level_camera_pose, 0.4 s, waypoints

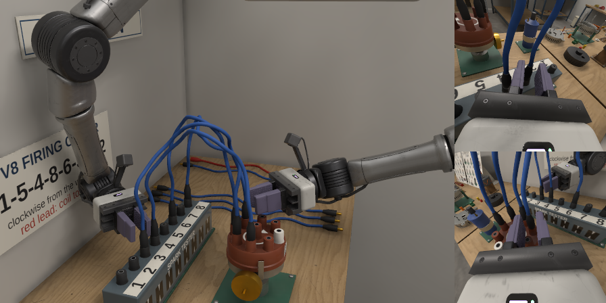R 57 383 744, -92 11 -37, -37 0 93, 22. L -171 425 711, 61 13 -78, -78 -3 -62, 22. Base. Camera 560, 0 35 94, 100 0 0
R514596436408511463463500593022 L457606428561513422422497438022 B500500500

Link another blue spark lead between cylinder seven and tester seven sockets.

R530588450410532470468501595022 L456599442556545431431480431022
